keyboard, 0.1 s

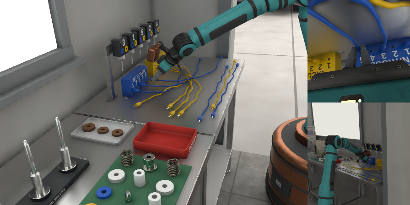R -22 514 1323, -60 76 25, -38 0 -93, 13. Camera 1349, -2 44 90, 100 6 0

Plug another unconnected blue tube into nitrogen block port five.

> a3 w2 x13
